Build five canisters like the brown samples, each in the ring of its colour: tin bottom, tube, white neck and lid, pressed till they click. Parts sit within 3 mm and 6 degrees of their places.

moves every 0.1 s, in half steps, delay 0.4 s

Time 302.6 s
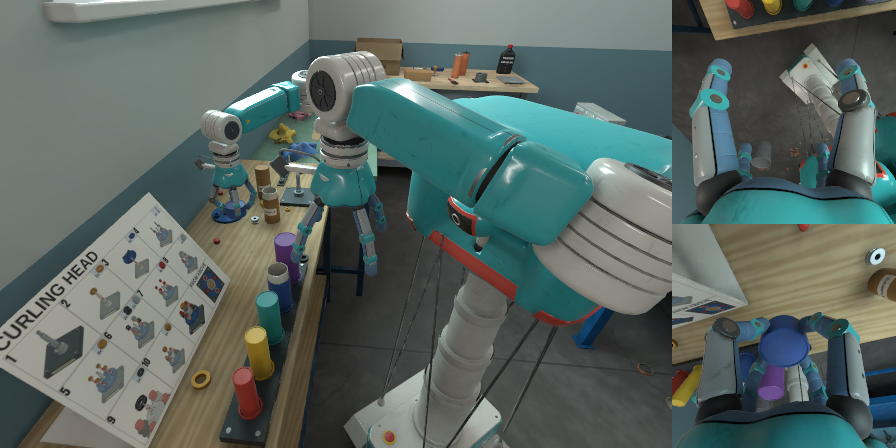C535 R437621440500600501592500539045t500471622i529500622m500529623r470500622e482561496 L502578352501600500448500586126t500573623i573500623m500427623r427500623e554539303

R565500416498478498500
R563502417500480500500
R558506427500484500500
R548508440500486500500
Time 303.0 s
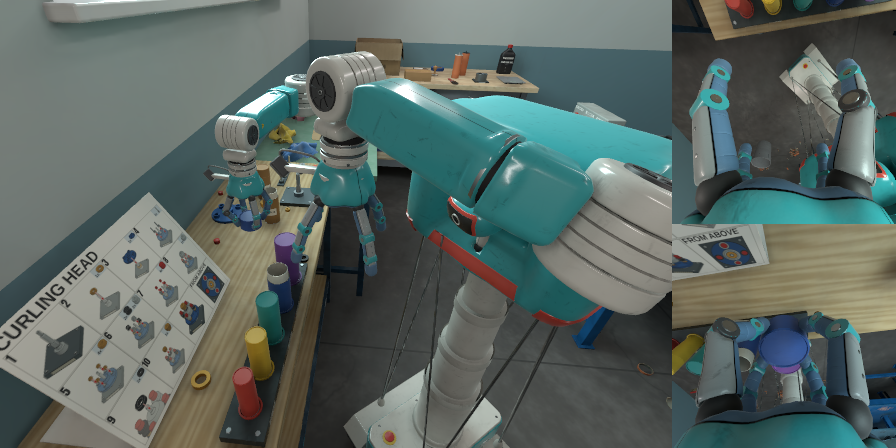C535 R451618422499600501585500553045t500471622i529500622m500529623r470500622e478562488 L502578352501600500448500586126t500573623i573500623m500427623r427500623e554539303

R536510456500488500500
R524510471498492500500
R514512484
R507512495
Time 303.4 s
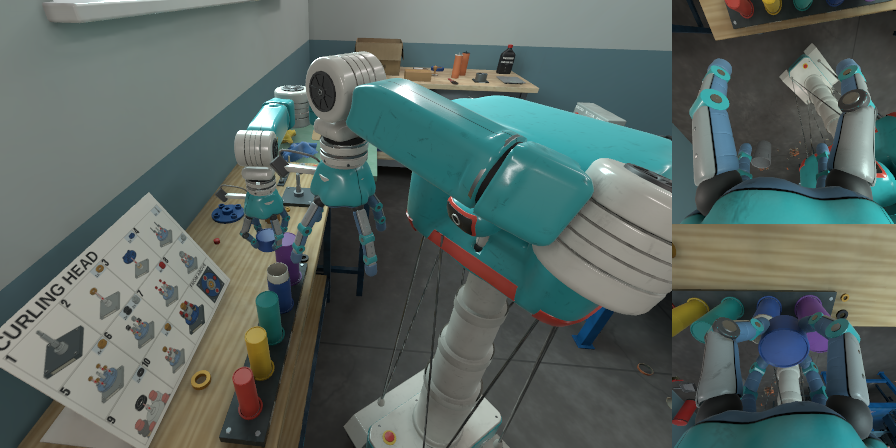C535 R464619404500600500576500565045t500471622i529500622m500529623r470500622e473566475 L502578352501600500448500586126t500573623i573500623m500427623r427500623e554539303

R502506500500500500500
R500502502
hold
hold
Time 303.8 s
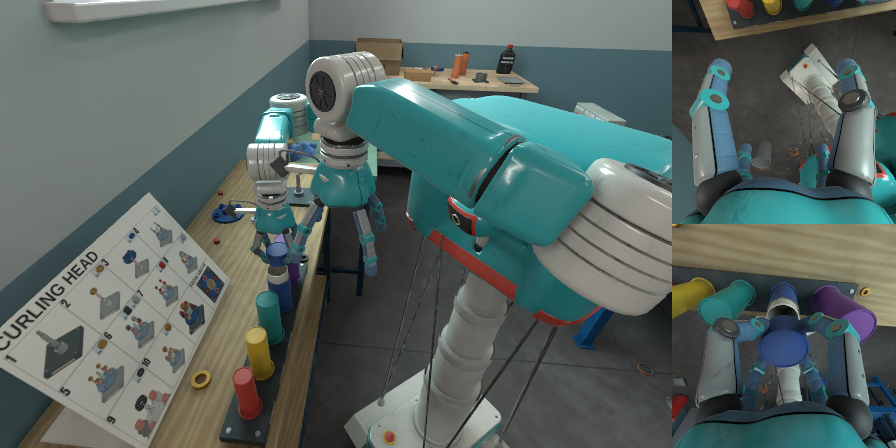C535 R469622397500600500572500569045t500471622i529500622m500529623r470500622e472569468 L502578352501600500448500586126t500573623i573500623m500427623r427500623e554539303

hold
R496504501502500502500
R492512501504500502500
R494516499
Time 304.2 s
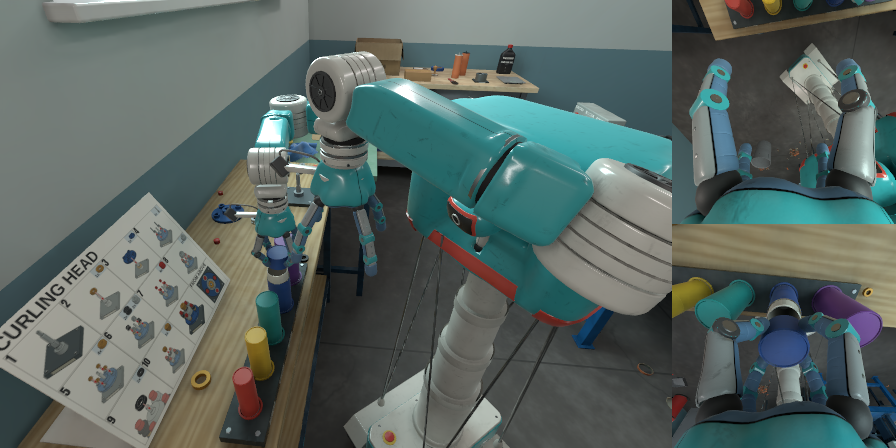C535 R469624396500600500572500569045t500471622i529500622m500529623r470500622e472569468 L502578352501600500448500586126t500573623i573500623m500427623r427500623e554539303

R498514500
R500512500
R502512502
R502510502
R502506500
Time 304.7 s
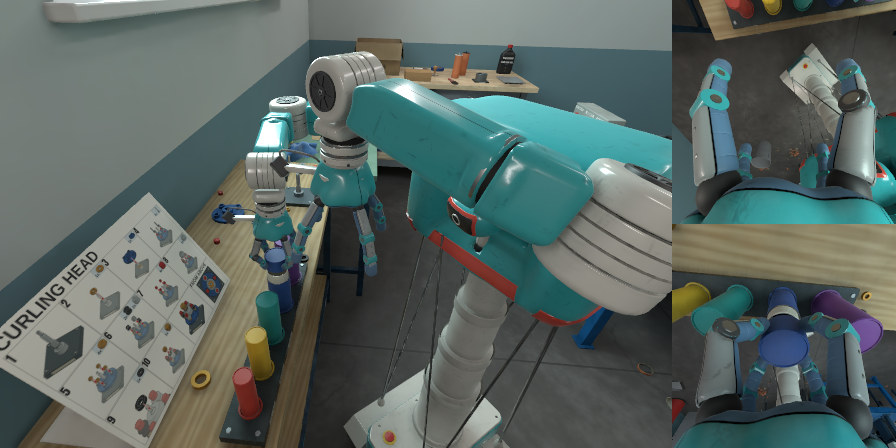C535 R468626396499600501572499569045t500471622i529500622m500529623r470500622e472570467 L502578352501600500448500586126t500573623i573500623m500427623r427500623e554539303

R500504500
R500504500
R502502500
R502500502
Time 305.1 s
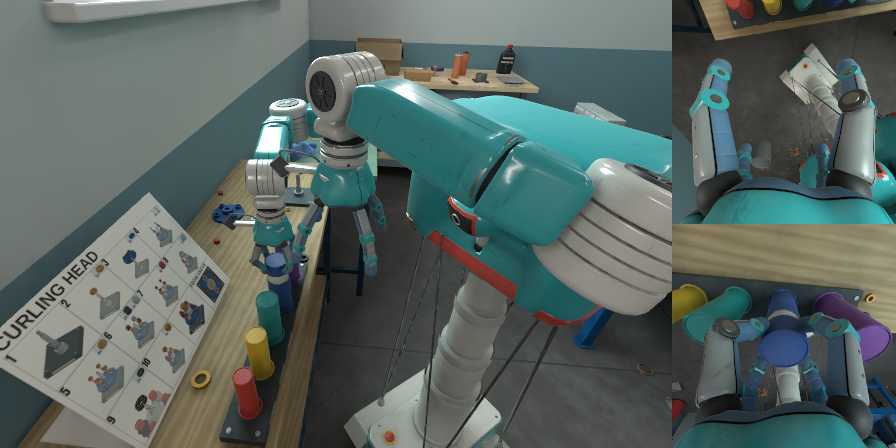C535 R467629396499600502572499569045t500471622i529500622m500530623r470500622e472572467 L502578352501600500448500586126t500573623i573500623m500427623r427500623e554539303

hold
hold
R502498500
hold
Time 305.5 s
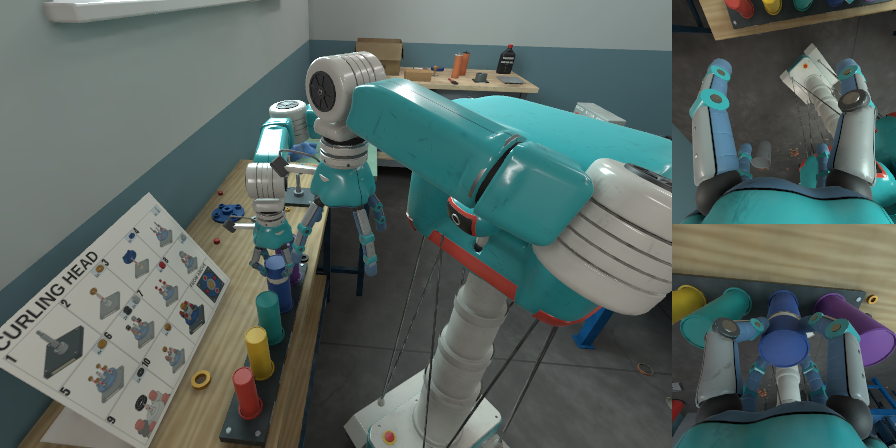C535 R467631396499600501572499569046t500470622i529500622m500530623r470500622e472573467 L502578352501600500448500586126t500573623i573500623m500427623r427500623e554539303

hold
R502502500t500513496i481499492m499480492r519499493
R502508500
R502512502
R502512502
R502510500
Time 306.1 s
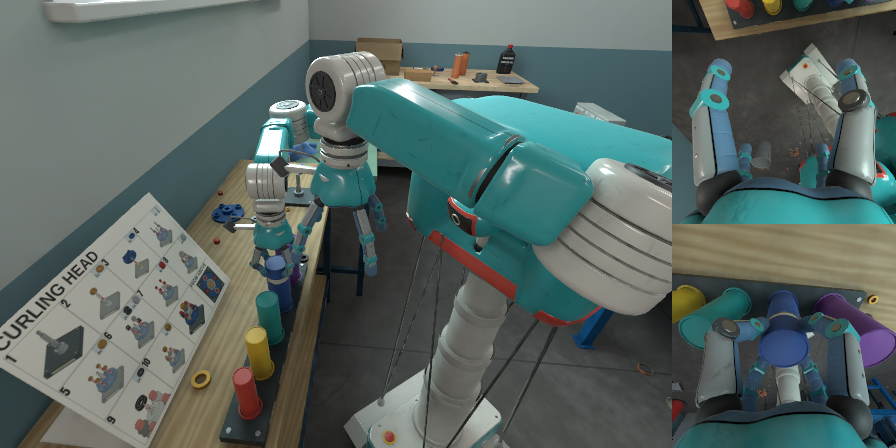C535 R467631396499600501572499569046t500470622i529500622m500530623r470500622e472573467 L502578352501600500448500586126t500573623i573500623m500427623r427500623e554539303

R500508500
R500508502
R502512502
R502514502i481499493m499480492r519499493
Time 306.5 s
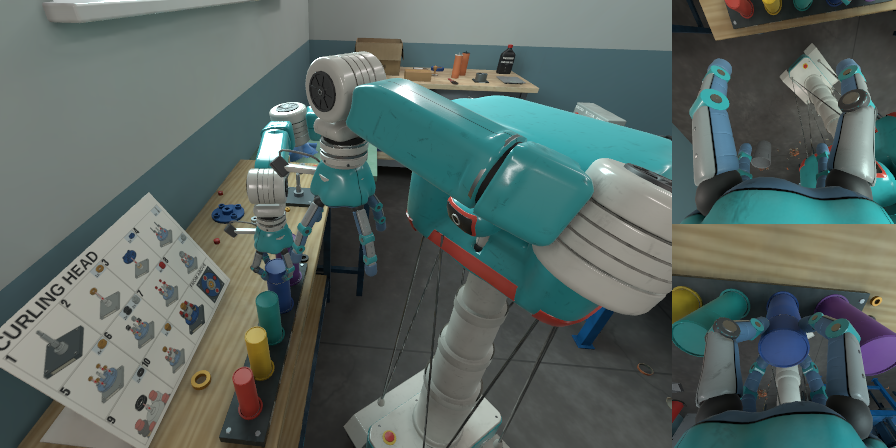C535 R467634396499600501572499569046t500470623i529500622m500530623r470500622e472574467 L502578352501600500448500586126t500573623i573500623m500427623r427500623e554539303

R500514502i482499493m499480493r519499493
Ri481499493m499480492r519499493
Ri481499493m499480493r519499493
Ri481499493m499480493r519499493
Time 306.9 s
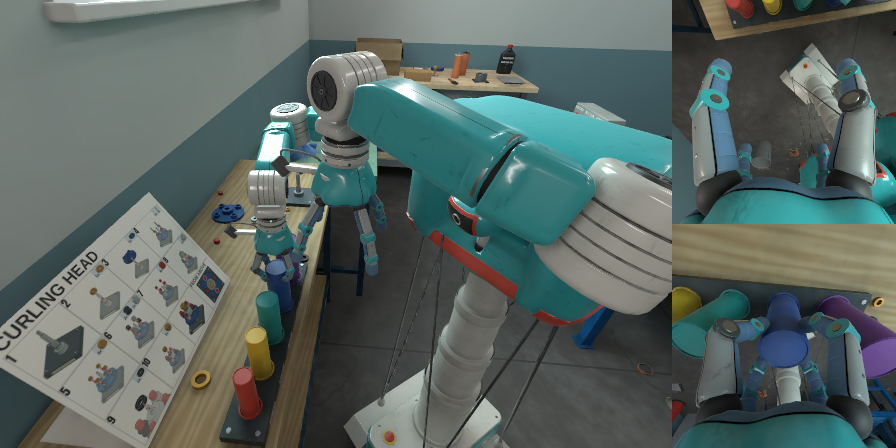C535 R467635396499600501572500569046t500471623i529500622m500530622r470500622e472575467 L502578352501600500448500586126t500573623i573500623m500427623r427500623e554539303

Ri481499493m499480493r519499494
Ri481499493m499480493r519499494
Ri481499493m499480493r519499494
R500512502t500510497i486499495m499485495r514499496
R500506502t500503499i495500499m500495499r505500499
R500500502500500502500t500499500i501500500m500501500r499500500
R500498502t500498500i502500500m500502500r498500500
Rt500497500i503500500m500503500r497500500
R502498502t500496500i504500500m500503500r497500500
Rt500490500i509500500m500509500r491500500
Ri508500501m500508501r492500501
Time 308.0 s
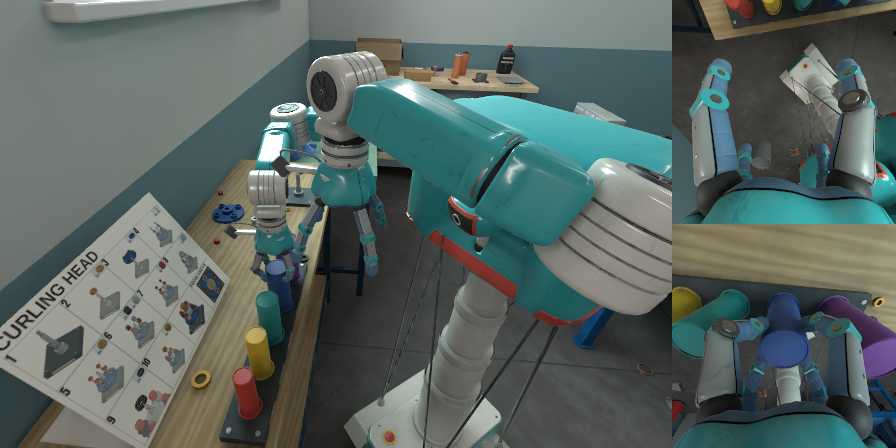C535 R467635396499600501572500569048t500470622i530500622m500531622r469500622e472575467 L502578352501600500448500586126t500573623i573500623m500427623r427500623e554539303

Ri507500501r493500501
hold
Rm500502500
R502492500t500499501
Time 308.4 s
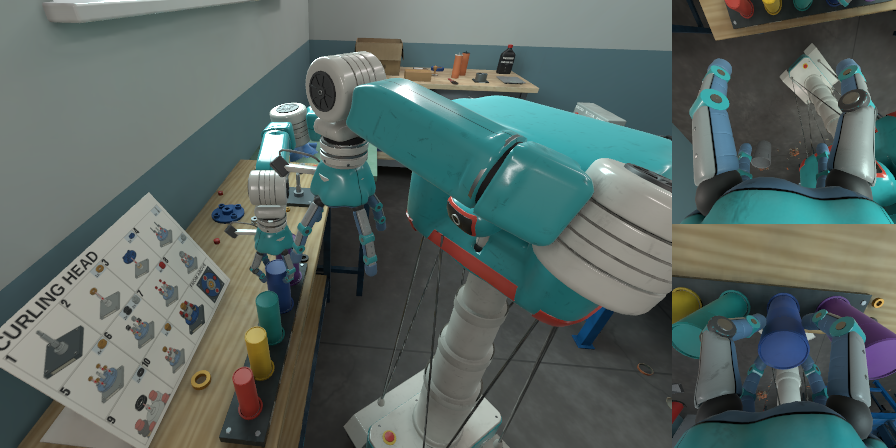C535 R467635396498600501572501569058t500464623i535500622m500535622r465500622e472575467 L502578352501600500448500586126t500573623i573500623m500427623r427500623e554539303

R502486500
R502476500
R502464502
R502448502e498468500
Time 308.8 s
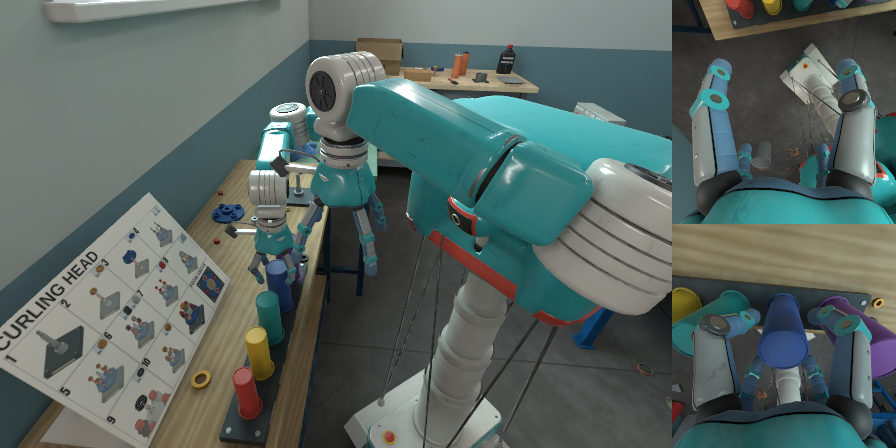C535 R467635396498600501572501569070t500458623i542500623m500542623r458500623e472575467 L502578352501600500448500586126t500573623i573500623m500427623r427500623e554539303

R504434501
R508420501
R516412502
R528410502
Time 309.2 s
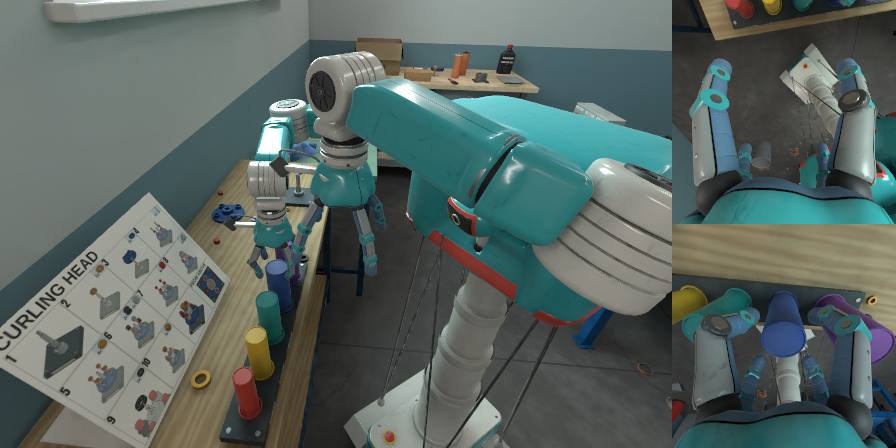C535 R467630396498600501572501569071t500458623i542500623m500542623r458500623e472572468 L502578352501600500448500586126t500573623i573500623m500427623r427500623e554539303

R544418504
R564442504500500498500
R580464504
R580482504
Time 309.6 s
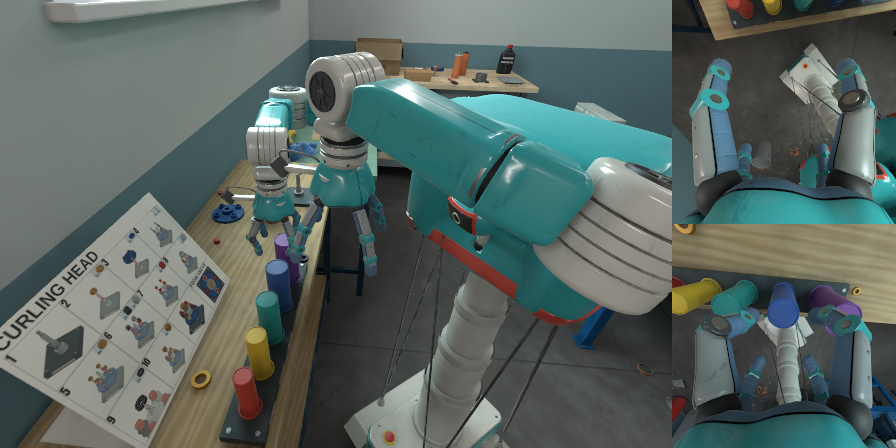C535 R469612396498600501572501569071t500458623i542500623m500542623r458500623e472564468 L502578352501600500448500586126t500573623i573500623m500427623r427500623e554539303

R570492505500500498500
R554498503
R542500501
R528498502
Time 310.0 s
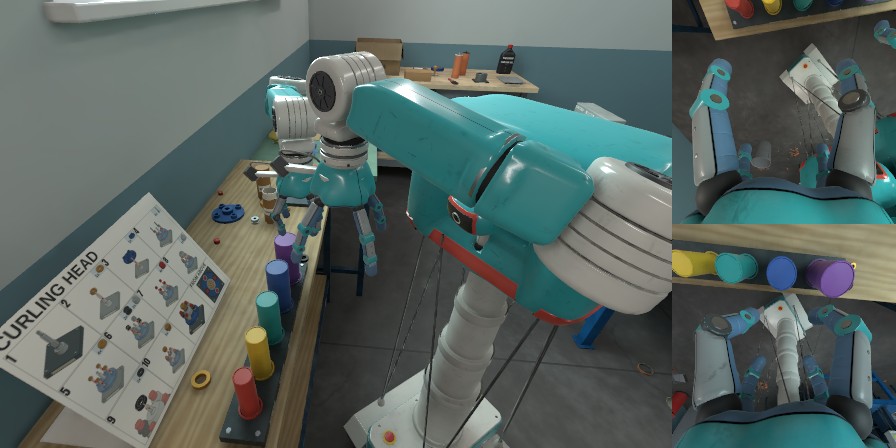C535 R483601397499600500572501569071t500458623i542500623m500542623r458500623e472557467 L502578352501600500448500586126t500573623i573500623m500427623r427500623e554539303

R518498502
R510498501
R506498501
hold
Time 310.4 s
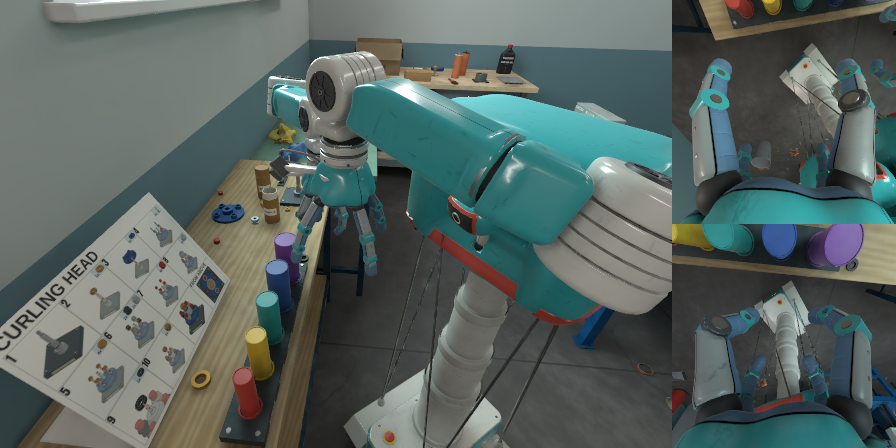C535 R494601397500600500572500569071t500458623i542500623m500542623r458500623e471557464 L502578352501600500448500586126t500573623i573500623m500427623r427500623e554539303

hold
hold
hold
hold
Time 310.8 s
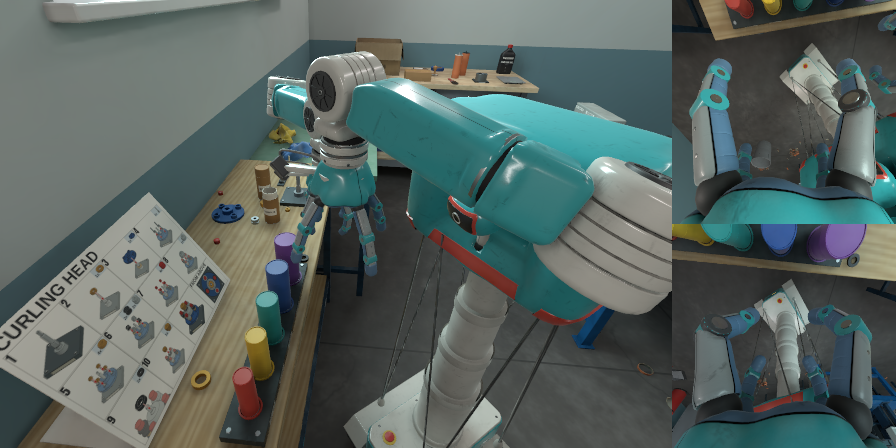C535 R496601397500600500572500569071t500458623i542500623m500542623r458500623e471557463 L502578352501600500448500586126t500573623i573500623m500427623r427500623e554539303

hold
hold
hold
hold
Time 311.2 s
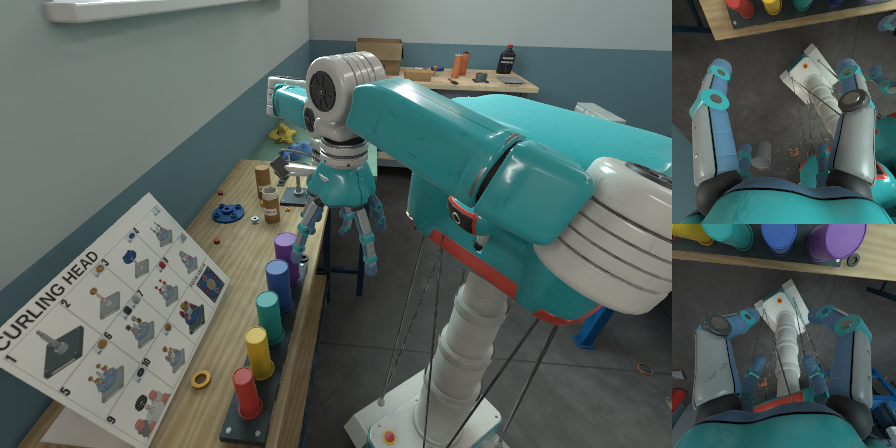C535 R496601397500600500572500569071t500458623i542500623m500542623r458500623e471557463 L502578352501600500448500586126t500573623i573500623m500427623r427500623e554539303

hold
hold
hold
hold
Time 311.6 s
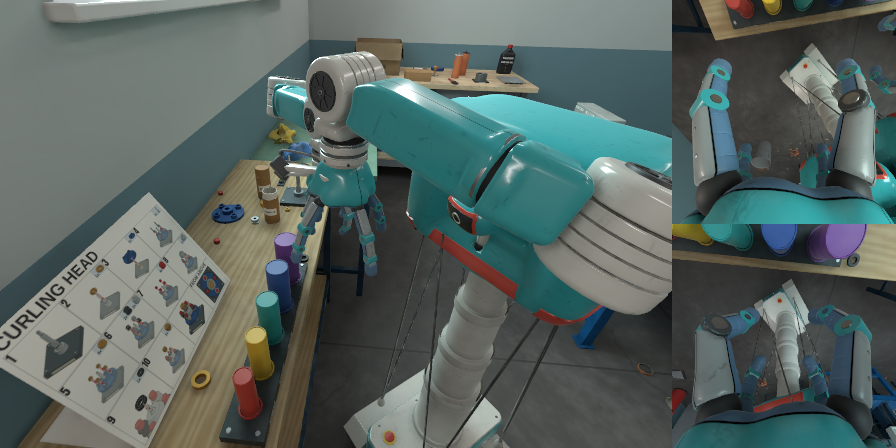C535 R496601397500600500572500569071t500458623i542500623m500542623r458500623e471557463 L502578352501600500448500586126t500573623i573500623m500427623r427500623e554539303

done
